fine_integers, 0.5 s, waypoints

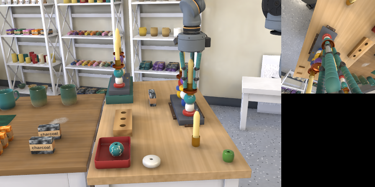R 522 67 155, 0 0 -100, -51 86 0, 26. Base. Camera -155 914 519, 71 -61 -35, -66 -75 -3
52168,6656,15549,8271,-30286,4,2611,0,0,0

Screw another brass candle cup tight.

52167,6653,15556,9577,-29904,-11,3629,-9,17,2
